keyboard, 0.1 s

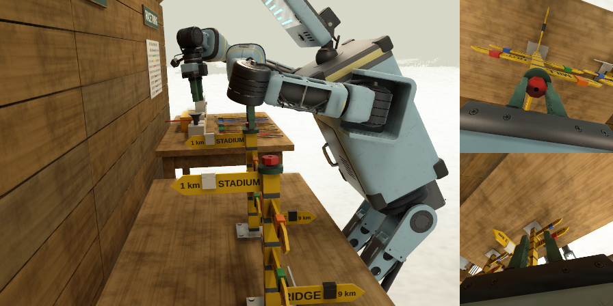R -119 152 1494, 8 100 -5, 35 2 93, 28. L 60 229 1353, 0 100 0, 7 0 -100, 33. Base. Camera 610, -1 23 97, 100 4 0

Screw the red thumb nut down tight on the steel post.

L> e12 x5
